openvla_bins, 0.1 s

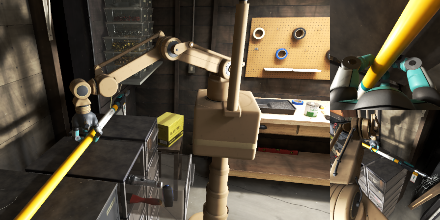R -334 118 1027, 0 93 37, -99 -4 11, 34, tips 0 -34 119, 21 12 116, -21 12 116. Camera 1767, -1 -93 -37

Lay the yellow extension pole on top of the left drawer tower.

128 134 131 128 128 128 38 128 128 128 128 128 128 128 128 128
